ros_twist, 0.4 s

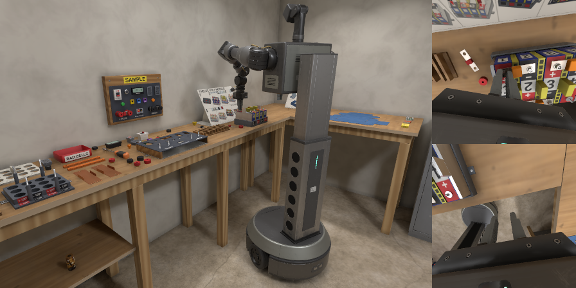R 501 -290 1033, 0 0 -100, 38 -92 0, 27. L 549 60 978, 0 0 -100, 3 -100 0, 9. Base. Camera -1140 1154 1321, 84 -44 -30, -46 -89 0

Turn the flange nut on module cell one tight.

right_twist: {linear: {x: 0.000, y: 0.000, z: 0.000}, angular: {x: 0.00, y: 0.00, z: 0.00}}
right_gripper: {position: 0.027}
left_twist: {linear: {x: 0.000, y: -0.001, z: 0.000}, angular: {x: 0.00, y: 0.01, z: -2.08}}
left_gripper: {position: 0.000}
cmd_vel: {linear: {x: 0.000, y: 0.000}, angular: {z: 0.000}}
